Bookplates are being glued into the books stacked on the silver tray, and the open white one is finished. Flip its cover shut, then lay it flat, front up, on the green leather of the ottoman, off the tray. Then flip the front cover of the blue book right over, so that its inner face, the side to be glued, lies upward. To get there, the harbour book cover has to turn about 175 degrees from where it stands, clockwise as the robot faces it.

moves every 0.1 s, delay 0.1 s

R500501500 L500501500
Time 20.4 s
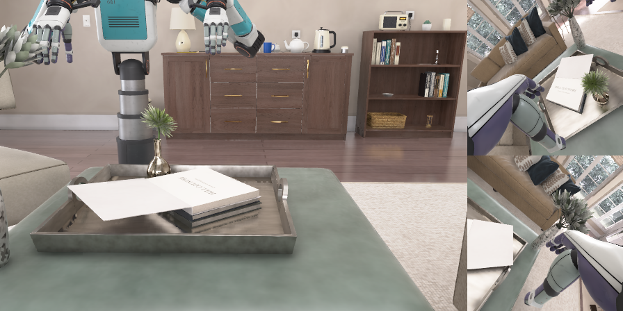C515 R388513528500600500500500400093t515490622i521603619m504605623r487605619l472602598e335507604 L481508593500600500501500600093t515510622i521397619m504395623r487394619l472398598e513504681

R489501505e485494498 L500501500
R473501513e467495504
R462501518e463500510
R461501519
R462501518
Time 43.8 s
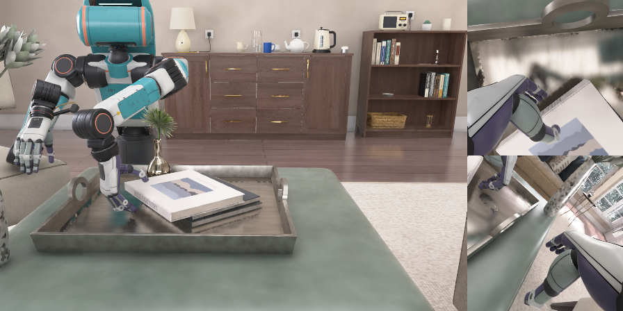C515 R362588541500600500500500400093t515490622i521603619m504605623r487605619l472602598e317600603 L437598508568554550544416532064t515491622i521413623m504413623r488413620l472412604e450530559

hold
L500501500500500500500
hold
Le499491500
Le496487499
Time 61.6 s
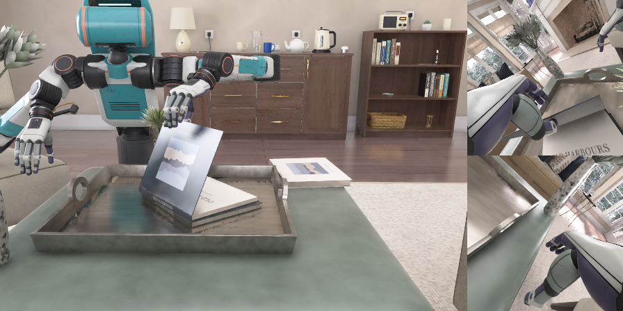C515 R361588540500600500500500400093t515490622i521603619m504605623r487605619l472602598e297583598 L461556530482596478559528576042t516480622i521423623m504423623r487422620l472421607e528526627

L460491471511508490500e468467439
L462497477510509489500t500501500e465471446
L463506478510510489500
L462512476508509490500
L462520473506505492500
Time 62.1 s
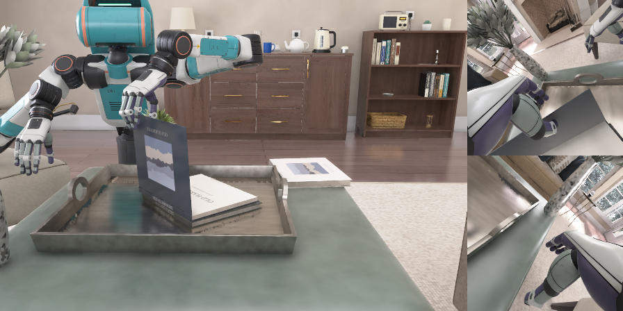C515 R361588540500600500500500400093t515490622i521603619m504605623r487605619l472602598e297583598 L438553514503600503576496565044t515482622i521423623m504423623r487422620l472421607e509511593

L463527472505502493500
L466533472504500494500e455502466
L469538473504500494500e455506471
L474542476504500494500e456512474
L478546479504499494500e459517479
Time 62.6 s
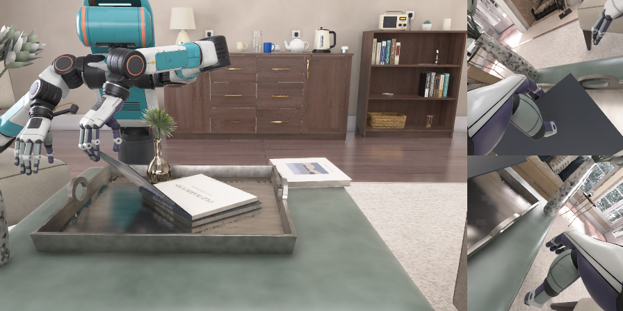C515 R361588540500600500500500400093t515490622i521603619m504605623r487605619l472602598e297583598 L420567500515598513577481561044t515482622i521423623m504423623r487422620l472421607e484513571

L483550483503499494500e463521483
L486551487503500495500l499497500e465522486
L489544489503500496500
L490534490502500496500l500499500
L487518487l501503500
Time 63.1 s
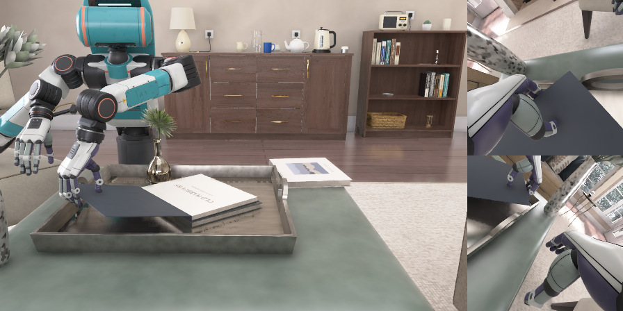C515 R361588540500600500500500400093t515490622i521603619m504605623r487605619l472602598e297583598 L410592492525595521574468559045t515482622i521423623m504423623r487422620l472418606e461527561

L483504485
L488499490l500502500
hold
hold
hold
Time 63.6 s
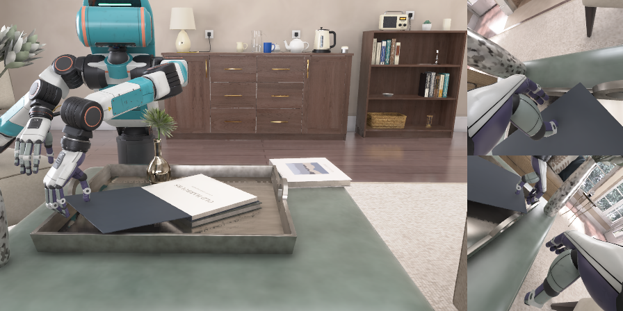C515 R361588540500600500500500400093t515490622i521603619m504605623r487605619l472602598e297583598 L404596486526594522573466559044t515482622i521423623m504423623r487422620l472421607e448532559

L501481504t500501500i500499500m500499500r500499500l500499500
L502461509t500504500i500495500m500495500r500496500l500495499
L508455516499500501500t500508500i500492500m500492500r500492500l500493498e532461507
L515462522498500503500t500510500i500489500m500489500r500490500l500491498
L523465527498499504500t500512500i500489499m500489500r500489500l500491497
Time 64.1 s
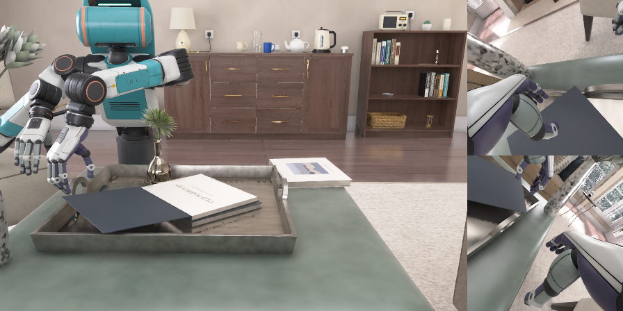C515 R361588540500600500500500400093t515490622i521603619m504605623r487605619l472602598e297583598 L407581491526595520574468559055t515487622i521417623m504417623r487417620l472416605e457522560

L525466530498500504500t500512500i500489499m500489500r500489500l500491497
L526467530498500504500t500512500i500490498m500489500r500491500l500491496e547475524
L525470528498500504500t500511499i500490497m500489499r500489499l500492496e541478525
L515482518499500502500t500510499i500491497m500490499r500492500l500493496
L505495506
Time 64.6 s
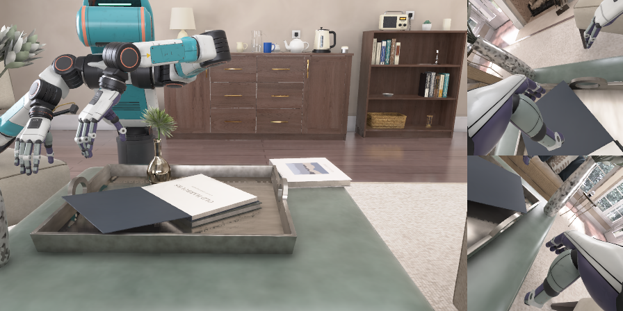C515 R361588540500600500500500400093t515490622i521603619m504605623r487605619l472602598e297583598 L420563506519597514575477561090t515505622i521401620m504400623r487400620l472402600e484509572

hold
Lt500501500r500497500
hold
hold
hold
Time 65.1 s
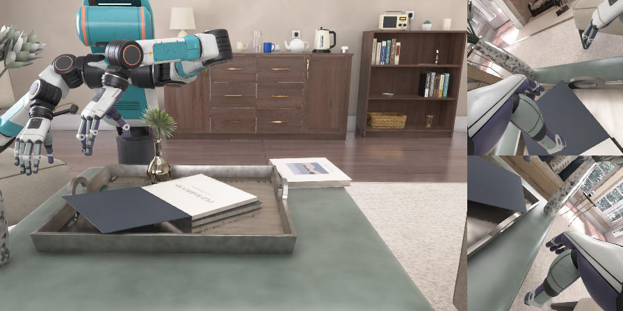C515 R361588540500600500500500400093t515490622i521603619m504605623r487605619l472602598e297583598 L420563507519597515575476561093t515510622i521396619m504395622r487394620l472399598e485509573

hold
hold
hold
hold
hold
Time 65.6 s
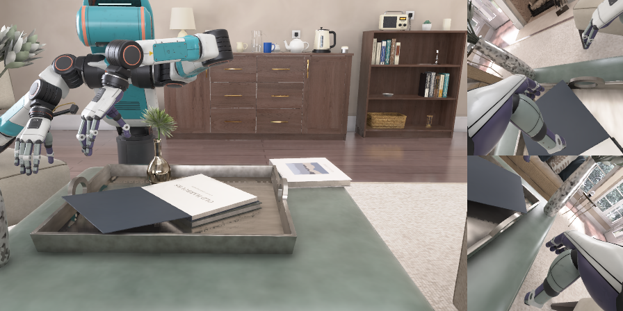C515 R361588540500600500500500400093t515490622i521603619m504605623r487605619l472602598e297583598 L420563507519597515575476561093t515510622i521396619m504395622r487394620l472399598e485509573

hold
hold
hold
hold
hold
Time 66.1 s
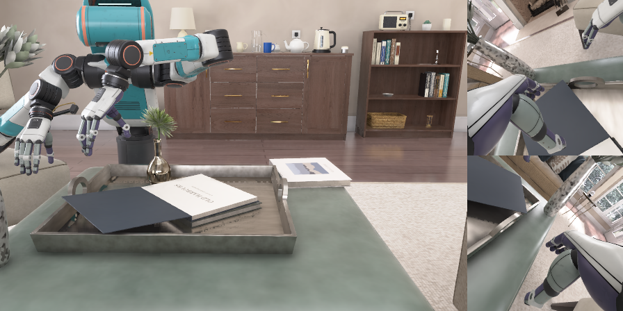C515 R361588540500600500500500400093t515490622i521603619m504605623r487605619l472602598e297583598 L420563507519597515575476561093t515510622i521396619m504395622r487394620l472399598e485509573

done
